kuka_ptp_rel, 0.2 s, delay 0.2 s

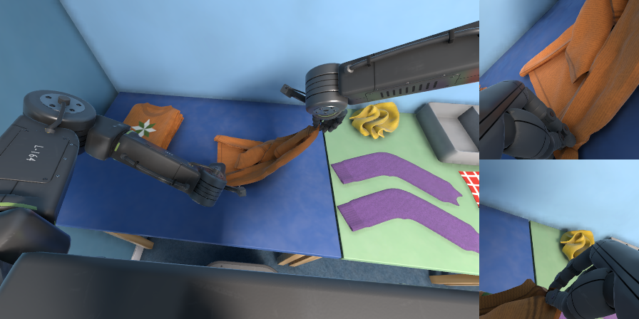R joints 122 31 -133 118 70 -75 127, 502 -174 976, 0 0 -100, 77 -64 0, 0, tips 15 41 102, 16 52 106, 2 41 104, -11 41 102, -23 42 92. L joints 79 31 -124 124 22 -80 120, 400 87 796, 0 0 -100, -100 -8 0, 0, tips 11 -42 102, 18 -36 103, 4 -42 106, -11 -39 103, -24 -40 92. Torso joints 720. Base. Head 4 57. Camera 123 5 1376, 54 4 -84, 8 -100 0

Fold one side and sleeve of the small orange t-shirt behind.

R: PTP_REL {A1 0.06, A2 0.16, A3 -0.05, A4 -0.11, A5 -0.02, A6 0.08, A7 -0.24}
L: PTP_REL {A1 1.21, A2 0.65, A3 0.64, A4 1.45, A5 1.21, A6 -0.59, A7 -0.58}
L: GRIP(0.2)
